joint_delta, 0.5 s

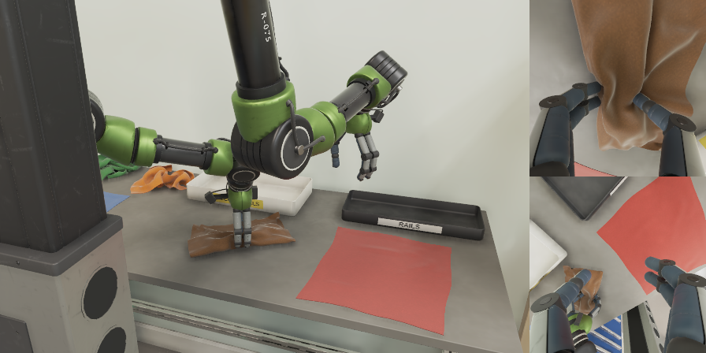R joints 24 7 101 40 -96 111, 508 -335 202, 0 1 -100, -60 -80 -1, 75, tips 0 -47 146, 12 46 147, -12 45 147. L joints -51 13 61 -42 -71 -89, 424 -88 19, 0 1 -100, 89 46 0, 41, tips 0 29 144, 12 -29 146, -12 -29 146. Torso joints 835. Base. Camera -478 -460 566, 88 30 -37, 32 -95 0

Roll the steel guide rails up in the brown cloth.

R500498502498505505501t500500500i500500500m500501500 L503487517501554432485t500470489i500524493m500524493 B500500500
